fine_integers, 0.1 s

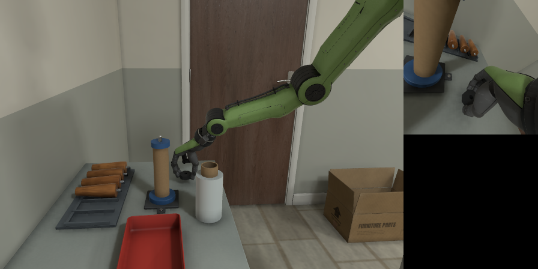R 547 -407 834, 0 0 -100, 82 -57 0, 36, tips 15 21 124, 24 72 126, 6 73 125, -10 42 58. Camera 599 451 1251, -12 -95 -30, -99 12 1
54652,-40734,83361,-27801,-14530,21,3641,1460,2110,12444,2390,7202,12552,608,7298,12486,-1014,4215,5810

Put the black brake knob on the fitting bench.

54600,-40834,81744,-27672,-14767,-5,2128,1491,2698,12349,2298,6849,12440,607,7057,12418,-1011,4213,5818
